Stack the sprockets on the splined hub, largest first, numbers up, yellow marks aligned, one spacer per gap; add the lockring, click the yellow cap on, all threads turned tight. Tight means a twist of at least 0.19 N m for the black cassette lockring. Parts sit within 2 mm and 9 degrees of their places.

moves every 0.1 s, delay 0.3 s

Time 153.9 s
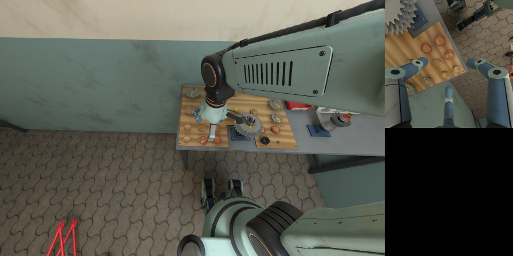C562 R517610309499600500413500451077t500447647i539523646m464521643e556504243

Rt500512489i497498495m502499497
Rt500511491i500500499m500500499
Rt500506499i497498497m503498498
Rt500499501i498499499m501499500
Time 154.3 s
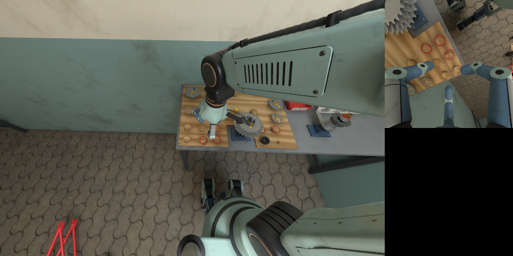C562 R517610309499600500413500451053t500461642i528516634m472516634e556504243

Rt500500497
Rt500502495
Rt500501499i499499500m502499500
Rt500501500i497498499m503498499
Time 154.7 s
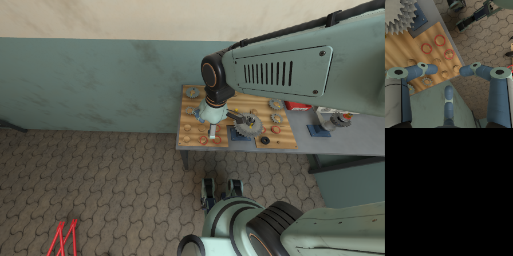C562 R517610309499600500413500451046t500467638i526515632m474515632e556504243

Ri500500501m500501500
Rt500502498m499501500
Ri502501501
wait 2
R497503501
R494506503
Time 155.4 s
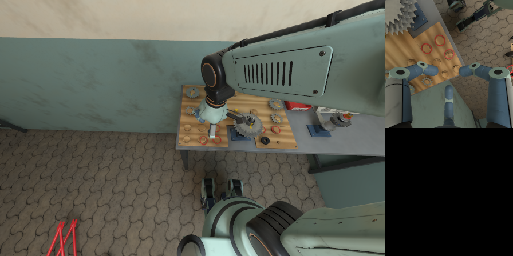C562 R517610309499600500413500451043t500470633i526515633m475515632e556504243

R495513503500499500500
R497520502500497500500
R499519501500491500500
R499515500500485500500
R500513499500483500500
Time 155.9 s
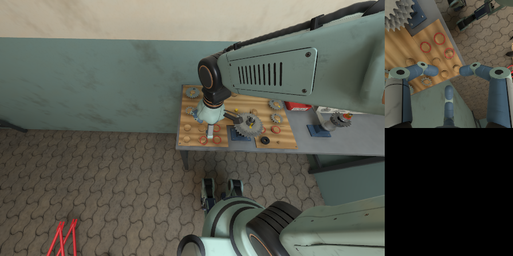C562 R515613310500600500413500450044t500470633i526515633m475515632e554505246

R500514500500482500500
R500514501500482500500
R499513500500482500500
R500513500500482500500
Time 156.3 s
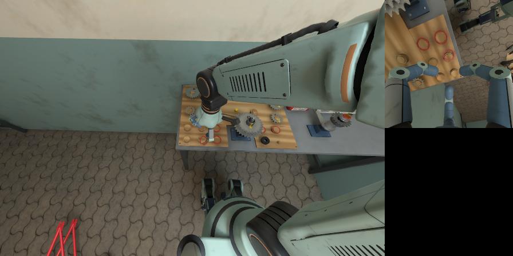C562 R515620310500600500424500435044t500470633i526515633m475515632e552506250

R500513500500482500500
R500514500501482501500
R500514500501482500500
R500513500500482500500
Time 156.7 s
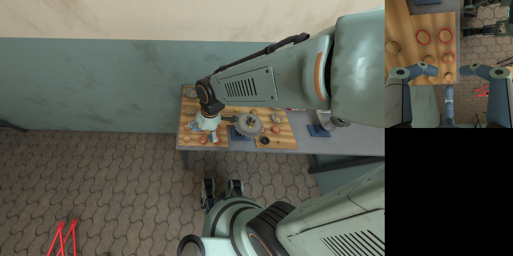C562 R515626310500600499444499417044t500470633i526515633m475515632e550507254

R499513500500482500500
R500514499500482500500
R500514500500483500500
R500516500500488500500
